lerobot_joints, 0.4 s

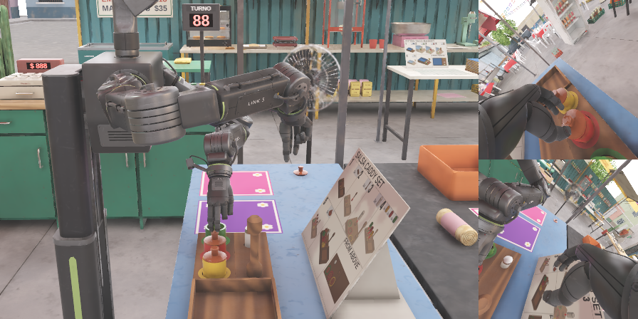R joints 110 74 -102 111 119 -64 -37, 451 -252 321, 0 0 -100, 34 94 0, 44, tips 13 11 104, 20 67 105, 5 68 105, -8 34 56, -17 33 50. L joints 59 2 -91 107 50 -61 15, 276 -196 120, 0 0 -100, 1 100 0, 29, tips 12 -19 105, 20 -60 105, 5 -60 105, -8 -33 54, -18 -34 49. Torso joints 818. Base. Camera 294 -1385 670, 4 95 -31, 100 -4 0
{"right_j1.pos": 109.6, "right_j2.pos": 73.8, "right_j3.pos": -101.6, "right_j4.pos": 111.2, "right_j5.pos": 118.9, "right_j6.pos": -64.1, "right_j7.pos": -37.0, "right_grip.pos": 55, "right_thumb_x.pos": 12.7, "right_thumb_y.pos": 10.6, "right_thumb_z.pos": 104.4, "right_index_x.pos": 19.8, "right_index_y.pos": 67.4, "right_index_z.pos": 105.0, "right_middle_x.pos": 4.9, "right_middle_y.pos": 67.7, "right_middle_z.pos": 105.4, "right_ring_x.pos": -8.1, "right_ring_y.pos": 33.7, "right_ring_z.pos": 55.6, "right_little_x.pos": -17.4, "right_little_y.pos": 33.0, "right_little_z.pos": 50.2, "left_j1.pos": 58.8, "left_j2.pos": 1.8, "left_j3.pos": -91.3, "left_j4.pos": 107.2, "left_j5.pos": 50.3, "left_j6.pos": -61.0, "left_j7.pos": 15.1, "left_grip.pos": 36, "left_thumb_x.pos": 12.2, "left_thumb_y.pos": -18.8, "left_thumb_z.pos": 104.8, "left_index_x.pos": 20.4, "left_index_y.pos": -60.1, "left_index_z.pos": 105.2, "left_middle_x.pos": 5.2, "left_middle_y.pos": -60.0, "left_middle_z.pos": 105.1, "left_ring_x.pos": -8.4, "left_ring_y.pos": -33.4, "left_ring_z.pos": 54.3, "left_little_x.pos": -18.4, "left_little_y.pos": -33.9, "left_little_z.pos": 48.8, "t1.pos": 817.9, "forward.pos": 0.0, "left.pos": 0.0, "turn_left.pos": 0.0}

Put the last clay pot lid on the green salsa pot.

{"right_j1.pos": 109.7, "right_j2.pos": 73.7, "right_j3.pos": -101.6, "right_j4.pos": 111.2, "right_j5.pos": 118.8, "right_j6.pos": -64.1, "right_j7.pos": -36.9, "right_grip.pos": 55, "right_thumb_x.pos": 12.0, "right_thumb_y.pos": 10.2, "right_thumb_z.pos": 104.5, "right_index_x.pos": 19.7, "right_index_y.pos": 67.5, "right_index_z.pos": 105.0, "right_middle_x.pos": 4.9, "right_middle_y.pos": 67.7, "right_middle_z.pos": 105.4, "right_ring_x.pos": -8.1, "right_ring_y.pos": 33.8, "right_ring_z.pos": 55.0, "right_little_x.pos": -17.3, "right_little_y.pos": 33.0, "right_little_z.pos": 50.3, "left_j1.pos": 60.3, "left_j2.pos": 12.3, "left_j3.pos": -86.3, "left_j4.pos": 119.5, "left_j5.pos": 47.7, "left_j6.pos": -67.5, "left_j7.pos": 25.3, "left_grip.pos": 45, "left_thumb_x.pos": 12.2, "left_thumb_y.pos": -14.9, "left_thumb_z.pos": 104.8, "left_index_x.pos": 20.4, "left_index_y.pos": -63.9, "left_index_z.pos": 105.2, "left_middle_x.pos": 5.2, "left_middle_y.pos": -63.8, "left_middle_z.pos": 105.1, "left_ring_x.pos": -8.5, "left_ring_y.pos": -33.2, "left_ring_z.pos": 54.3, "left_little_x.pos": -18.0, "left_little_y.pos": -33.7, "left_little_z.pos": 48.4, "t1.pos": 817.8, "forward.pos": 0.0, "left.pos": 0.0, "turn_left.pos": 0.0}
